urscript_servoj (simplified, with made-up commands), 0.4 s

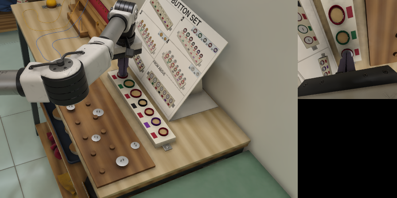R joints 15 102 -91 91 -79 88 -41, 713 288 40, 1 1 -100, -90 -45 -2, 1. Torso joints 551. Camera 716 -663 774, 8 74 -67, 100 -2 10
servoj([0.2567, 1.7737, -1.5909, 1.5845, -1.3747, 1.5334, -0.7089])
rq_move(252)
set_torso([0.551])

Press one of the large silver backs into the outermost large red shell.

servoj([0.2557, 1.7828, -1.5828, 1.5787, -1.3616, 1.5460, -0.7121])
rq_move(255)
